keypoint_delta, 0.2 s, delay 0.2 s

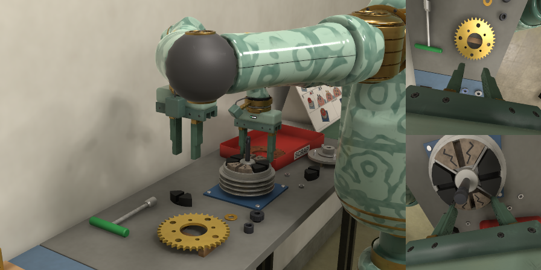R 140 475 1259, 0 100 0, -84 0 55, 66. L -31 351 953, 0 100 0, 83 0 -56, 34. Base. Camera 1402, 0 32 95, 100 0 0

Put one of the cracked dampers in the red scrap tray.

R500474500495499504506499497 L500500500 B500500500
